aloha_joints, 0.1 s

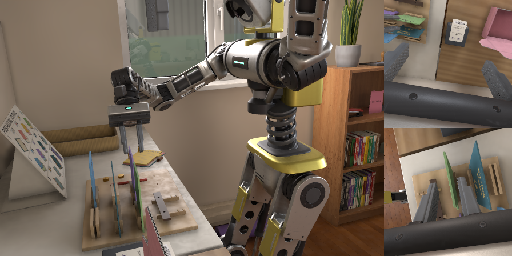R joints 60 14 -56 93 -105 82 -25, 445 70 221, -1 57 -82, 100 1 0, 30. L joints -22 141 50 83 -44 107 -148, 391 266 527, 0 0 -100, 0 100 0, 110. Torso joints 449. Base. Camera 494 909 504, -24 -93 -27, -97 26 -4
[-0.392, 2.456, 0.869, 1.450, -0.773, 1.860, -2.580, 1.00, 1.050, 0.253, -0.984, 1.616, -1.828, 1.429, -0.445, 0.27, 0.449, 0.000, 0.000, 0.000]

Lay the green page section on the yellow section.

[-0.391, 2.456, 0.869, 1.451, -0.773, 1.860, -2.580, 1.00, 1.015, 0.228, -1.020, 1.579, -1.868, 1.377, -0.467, 0.27, 0.449, 0.000, 0.000, 0.000]
